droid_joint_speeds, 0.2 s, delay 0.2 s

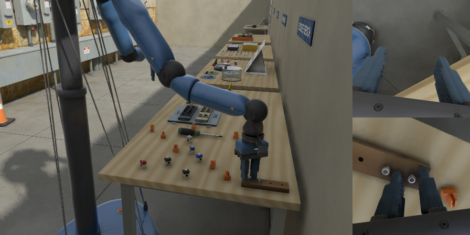R joints 54 32 51 0 -83 -141, 394 -650 36, 0 0 -100, -100 6 0, 24. L joints 42 23 77 0 -100 -123, 446 547 98, 0 0 -100, 99 15 0, 68. Torso joints 818. Base. Camera -138 -1402 564, 32 88 -34, 94 -34 0

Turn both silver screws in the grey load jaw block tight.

[0.00, 0.00, 0.00, 0.00, 0.00, 0.00, 1.00, 0.00, 0.00, 0.00, 0.00, 0.00, 0.00, 0.28, 0.000, 0.000, 0.000, 0.00]
